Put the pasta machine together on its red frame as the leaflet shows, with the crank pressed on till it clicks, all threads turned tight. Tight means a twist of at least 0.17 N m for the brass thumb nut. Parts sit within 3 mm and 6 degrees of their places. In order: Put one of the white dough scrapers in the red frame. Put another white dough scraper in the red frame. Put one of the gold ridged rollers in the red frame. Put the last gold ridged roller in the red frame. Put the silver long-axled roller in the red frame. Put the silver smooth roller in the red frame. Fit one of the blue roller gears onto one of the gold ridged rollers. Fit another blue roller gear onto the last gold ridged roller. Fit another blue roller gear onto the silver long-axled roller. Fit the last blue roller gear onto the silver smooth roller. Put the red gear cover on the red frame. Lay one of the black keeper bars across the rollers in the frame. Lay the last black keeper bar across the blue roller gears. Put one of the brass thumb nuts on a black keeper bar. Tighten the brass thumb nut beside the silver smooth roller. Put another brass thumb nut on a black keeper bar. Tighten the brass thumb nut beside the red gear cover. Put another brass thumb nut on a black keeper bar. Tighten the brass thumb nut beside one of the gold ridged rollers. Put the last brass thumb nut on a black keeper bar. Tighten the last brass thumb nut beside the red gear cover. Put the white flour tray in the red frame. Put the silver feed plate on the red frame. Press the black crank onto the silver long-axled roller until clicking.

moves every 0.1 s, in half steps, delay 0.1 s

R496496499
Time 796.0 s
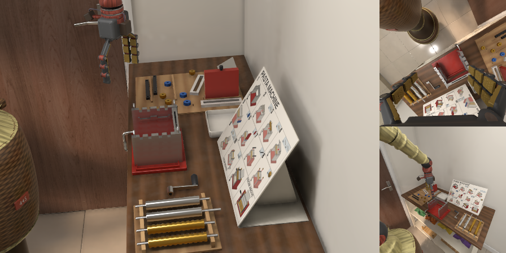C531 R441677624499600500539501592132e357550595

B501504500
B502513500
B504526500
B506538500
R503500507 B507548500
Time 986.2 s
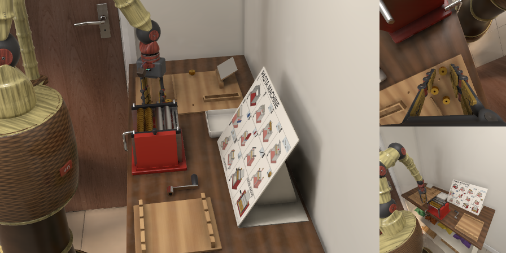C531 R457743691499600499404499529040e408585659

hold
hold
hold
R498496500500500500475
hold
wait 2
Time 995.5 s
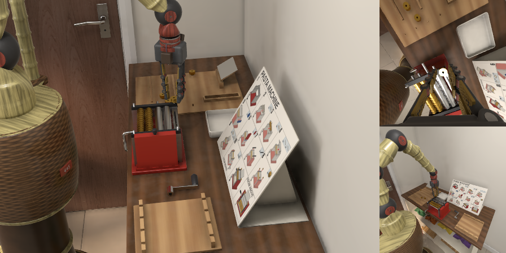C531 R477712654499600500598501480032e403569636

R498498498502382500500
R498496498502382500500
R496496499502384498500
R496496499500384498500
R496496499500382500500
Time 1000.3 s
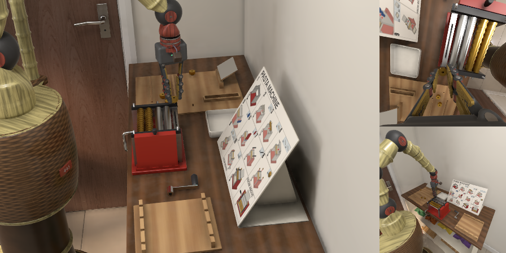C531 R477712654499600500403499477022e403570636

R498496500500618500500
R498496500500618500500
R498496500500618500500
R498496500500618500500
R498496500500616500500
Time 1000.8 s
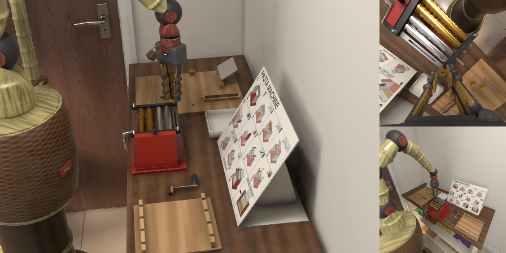C531 R477712654499600500432499573022e403570636

R498496500500616500500
R498496500500616500500
R496496499500618500500
R496496499498618500500
R496496499498616500500
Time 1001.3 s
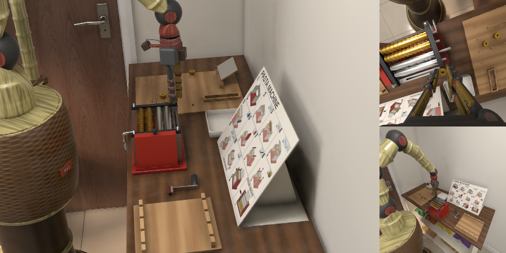C531 R477712654499600500529500596022e404570636

R496496499500616500500
R496496499500616500500
R496496499500618500500
R496496499500618500500
R496496501500616500500
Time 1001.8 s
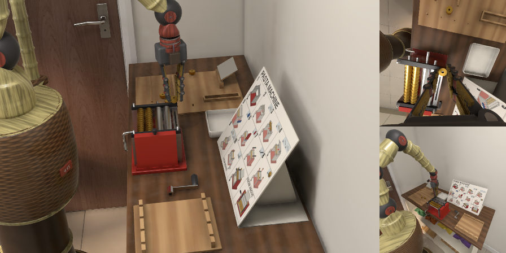C531 R477712654499600500594501533022e403569636

R496496501500616500500
R496496501500616500500
R496496501500618500500
R498496502500618500500
R498496502500592500500
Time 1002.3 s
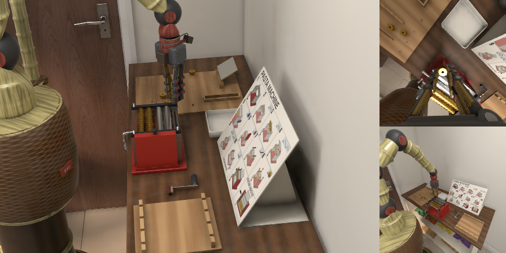C531 R477712654499600500569500427022e403569636

R498496502500546500500
R498496502500514500500
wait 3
R498496502500498500510
hold
hold
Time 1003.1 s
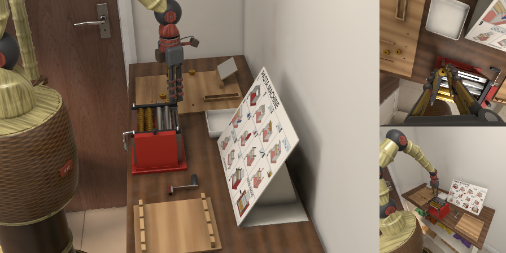C531 R477712654499600500543500409022e404569636

hold
hold
R497496497
R497496497502476500500
R497496497502436500500
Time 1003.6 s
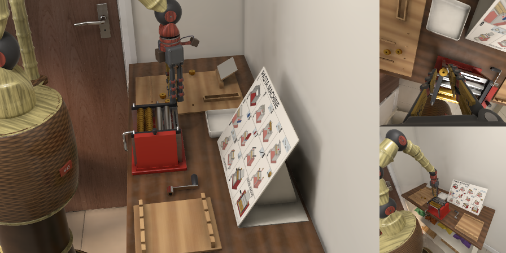C531 R477712654499600500543500410032e404569637

R497496497500404500500
R496496499500392500500
R496496499500390500500
R498496500500390500500
R498498498502390498500
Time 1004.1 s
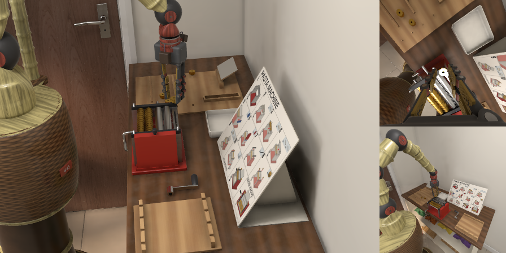C531 R477712654499600500594501466032e404569636

R498498498502392500500
R497496497500392500500
R498496500500390500500
R498496500500390500500
R498496498500392500500
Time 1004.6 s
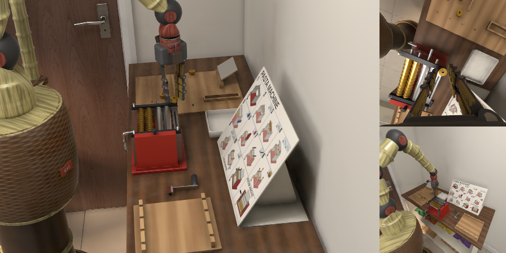C531 R477712654499600500581501559032e404569636

R498496498502392498500
R497498497502392500500
R496496499500390500500
R498496500500390500500
R498496500500390498500
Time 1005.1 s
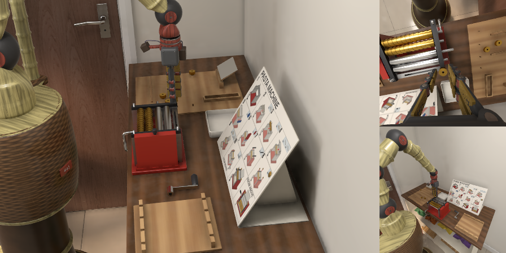C531 R477712653499600500496500600032e404569636

R498498500500392498500
R498498500500392500500
R498496500500392500500
R498496500500390500500
R498496500500390500500
